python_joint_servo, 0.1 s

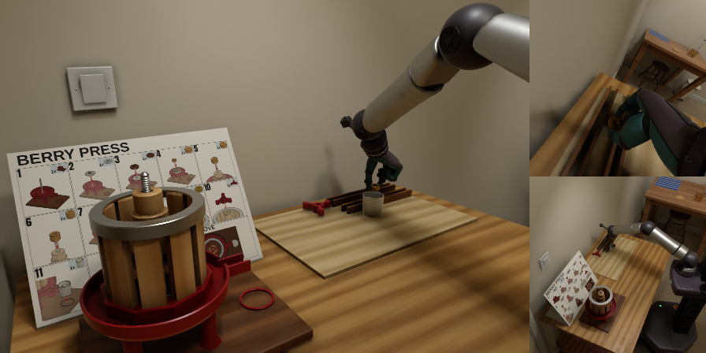R joints 29 73 -4 48 -44 45 112, 642 -456 57, 26 -9 -96, -31 -95 0, 15, tips 15 25 124, 15 65 125, 7 44 67, -10 40 59, -21 40 54. Torso joints 697. Base. Camera 187 526 402, 64 -71 -29, -75 -66 -3
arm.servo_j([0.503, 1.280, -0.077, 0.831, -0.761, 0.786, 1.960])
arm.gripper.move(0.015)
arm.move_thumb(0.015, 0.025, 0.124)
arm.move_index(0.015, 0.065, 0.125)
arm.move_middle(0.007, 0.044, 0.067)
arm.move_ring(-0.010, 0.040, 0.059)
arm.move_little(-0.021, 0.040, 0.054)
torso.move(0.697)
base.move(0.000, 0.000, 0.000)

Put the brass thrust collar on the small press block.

arm.servo_j([0.447, 1.139, -0.087, 1.011, -0.779, 0.749, 1.983])
arm.gripper.move(0.000)
arm.move_thumb(0.016, 0.038, 0.121)
arm.move_index(0.017, 0.053, 0.122)
arm.move_middle(0.006, 0.044, 0.066)
arm.move_ring(-0.010, 0.041, 0.058)
arm.move_little(-0.021, 0.040, 0.053)
